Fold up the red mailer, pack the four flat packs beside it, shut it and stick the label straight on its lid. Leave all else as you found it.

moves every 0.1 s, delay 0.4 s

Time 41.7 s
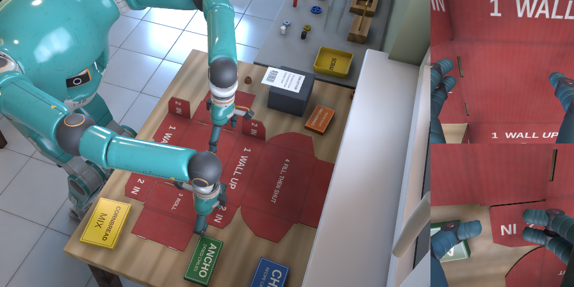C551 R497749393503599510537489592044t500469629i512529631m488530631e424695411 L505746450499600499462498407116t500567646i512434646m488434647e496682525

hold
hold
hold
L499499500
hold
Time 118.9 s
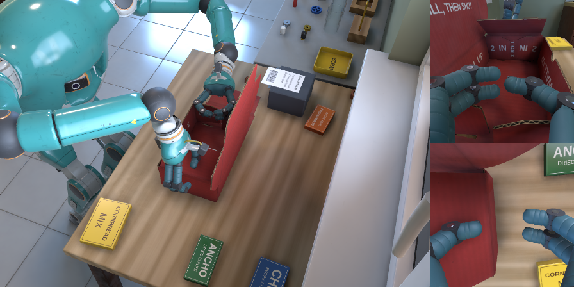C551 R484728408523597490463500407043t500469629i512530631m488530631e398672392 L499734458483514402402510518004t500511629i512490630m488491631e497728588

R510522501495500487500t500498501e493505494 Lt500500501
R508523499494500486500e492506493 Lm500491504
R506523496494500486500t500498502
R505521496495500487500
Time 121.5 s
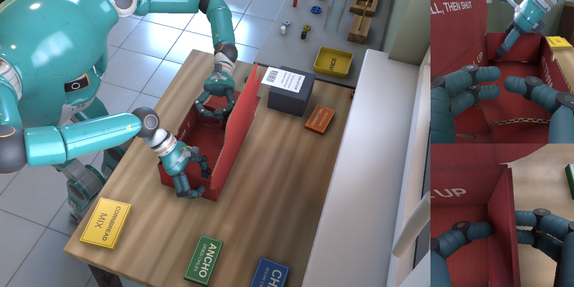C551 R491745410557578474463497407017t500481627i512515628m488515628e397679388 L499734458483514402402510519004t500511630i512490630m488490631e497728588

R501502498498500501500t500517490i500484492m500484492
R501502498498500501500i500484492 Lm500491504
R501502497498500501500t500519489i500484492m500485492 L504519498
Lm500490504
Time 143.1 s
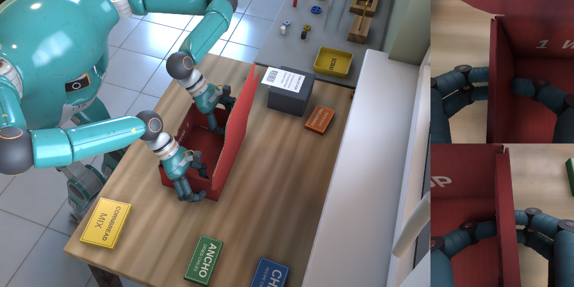C551 R491750409554579470464489407004t500487628i512509631m488508631e398681389 L513746462559578481464505407015t500517627i512484629m488485629e506699542

L500501499502501500500
L500501499502500499500t500487491
L500501499
R500516497
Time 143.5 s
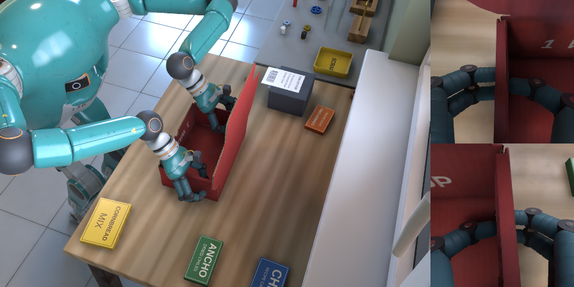C551 R491750409554579470464489407004t500487628i512509631m488508630e398681389 L513746463560578482464507407006t500513627i512489629m488491628e506699542

Lt500484490i500517491m500516492
hold
hold
Lt500483488i500517489m500515490
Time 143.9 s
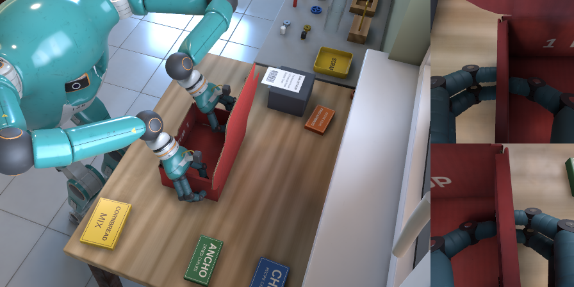C551 R491750409554579470464489407004t500487628i512509631m488508630e399681389 L513746464561577484464509407005t500513628i512491629m488492629e506698542

Lt500484489i500516490m500514491
L501505499t500487492i500513492m500511493
L501508499501501500500t500491494i500510494m500509495
L501515500t500493496i500508495m500507496
L501521500t500494497i500507496m500506497
L501524499t500495498i500506497m500505498
L501522499i500505498m500504498
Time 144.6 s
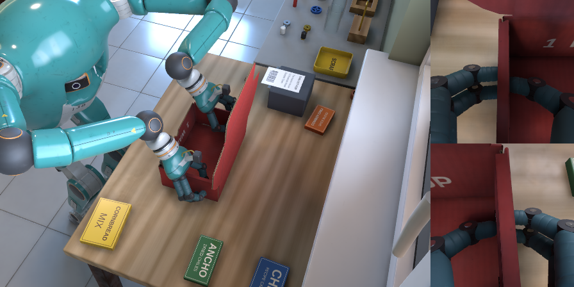C551 R491750409554579470464489407004t500487628i512509631m488508630e399681389 L513746464561577483464509407004t500514629i512492630m488493630e506698542

L502522500t500496498
L502519500i500505499m500504499
Lt500497499
L502519500
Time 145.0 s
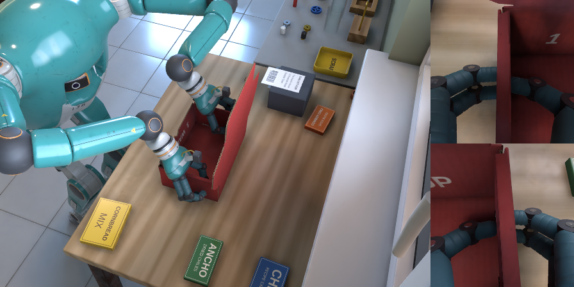C551 R491750409554579470464489407004t500487628i512509631m488508631e399681389 L513749464561578483464508407005t500514628i512491630m488493630e507700542

L503519500m500504498
L503520500i500505498
hold
hold
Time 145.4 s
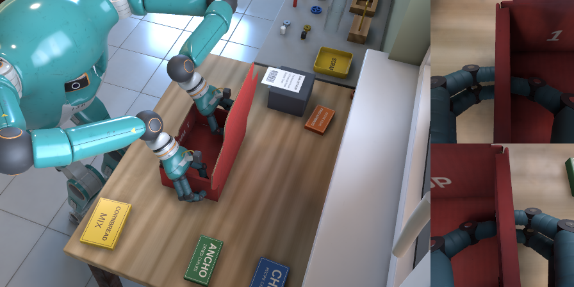C551 R491750409554579470464489407004t500487628i512509631m488508631e399681389 L513749464559579484463508407005t500514628i512491631m488492631e507700542

Lt500498499
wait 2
R501514497t500508495i500490495m500491495 L503517500t500499499i500503499m500502499
R501512498t500500499i500499500m500499500 L503515500t500499500i500501500m500501500
R501510498t500498500i500501500m500501500 L503513500t500501500i500499500m500499500
R501509498t500497500i500503500m500503500 L503512500t500503500i500497500m500497500
Rt500496500i500504500m500504500 Lt500504500i500496500m500496500
R501508498t500492502i500509500m500510500 Lt500508500i500490499m500489499
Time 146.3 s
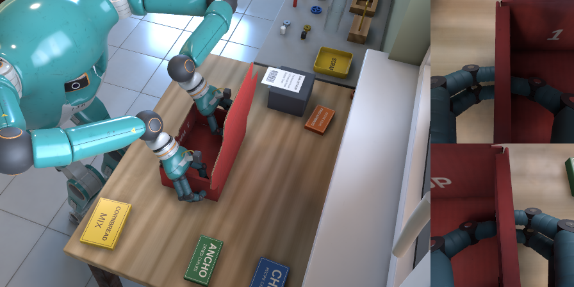C551 R491750409553579470464489407004t500487628i512509631m488508631e399681389 L512750464558580484463508407006t500514628i512491631m488492631e507700542

Rt500486501i500516499m500517500 Lt500514501i500484500m500482500
R500507498t500486502i500516499m500517500 L502510501t500513502i500485500m500483500
R495498501t500491501 L498501503
R490487503 L493490505m500495500
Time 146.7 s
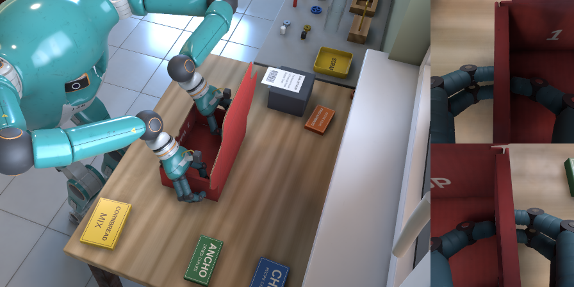C551 R491749409553579470464489407010t500484628i512512631m488511631e399681389 L512749464558580484463508408011t500517629i512488631m488489631e507700542

R488476504e485485497 L488479506
R486471504 L486472507t500500499
R485472503501500501500 L487472509500500501500
R485473501503501504500 L489473510501499505500
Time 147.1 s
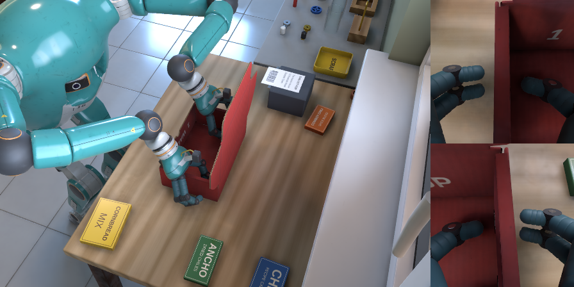C551 R490749409553579469464488407041t500470630i512528631m488528631e398681388 L512749465558580484463509408041t500530630i512472631m488472631e507700543

R485473497507502512500e492492500 L491473512504499513500e497474509
R484473495511502520500e497484506 L492473513506499522500e497471513
R484474494514501523500e502482509 L492473515507498526500
R484475494514501523500 L493474517507498526500
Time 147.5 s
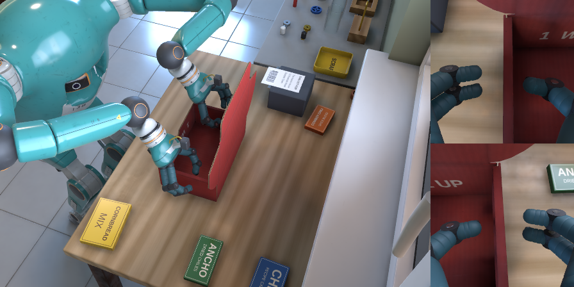C551 R484738410554578469464489407045t500468630i512530630m488530631e391675387 L507738468560579484463509408044t500532630i512470631m488470631e506694543

R484478492514501523500 L494476516506499525500e497485511
R485481492513501521500 L495479515506499523500e497486509
R489486494509501515500 L497485512504500517500e498492505
R494492496505501510500 L498492507503500510500e499496503
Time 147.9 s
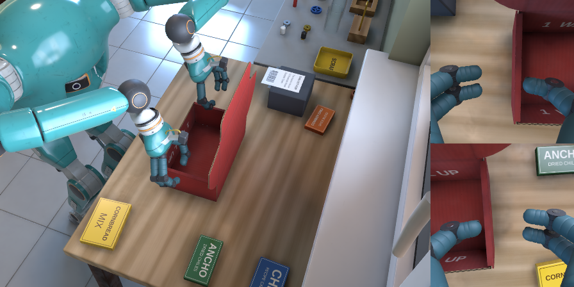C551 R476726409532593480464493407045t500468630i512530630m488530631e389668389 L502727474536593491463506407044t500531629i512470631m488470631e505684548

R497497498 L500497503501499505500e499496501
R499500500501500501500 L500500501
L500501500500500500500
hold
